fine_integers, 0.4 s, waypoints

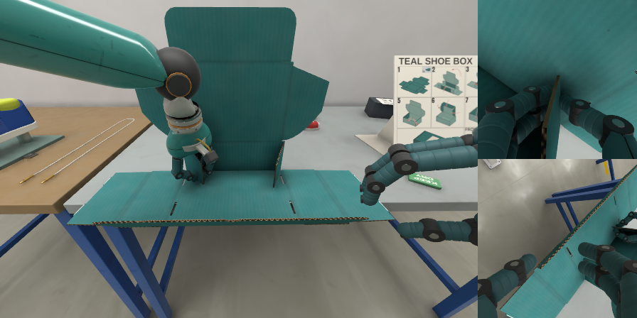R 347 -185 896, 27 53 -80, 40 70 59, 46, tips 0 -32 145, 12 31 146, -12 31 147. L 545 102 801, 26 4 -96, -62 77 -14, 0, tips 0 9 144, 12 -8 145, -12 -7 146. Base. Head 0 32. Camera 198 0 1059, 85 0 -52, 0 -100 0
34723,-18466,89636,7171,27724,9232,4633,0,-3236,14538,1151,3104,14650,-1151,3110,14652,54527,10184,80071,-9825,27047,-770,0,0,911,14404,1152,-751,14540,-1151,-712,14583,0,0,0,5,5514

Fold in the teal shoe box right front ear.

34744,-18477,89552,7233,27763,9287,4669,0,-3247,14534,1152,3068,14658,-1151,3065,14625,54553,10272,79979,-9789,27067,-714,41,0,535,14321,1151,-448,14499,-1152,-470,14498,27,7,3,7,5514
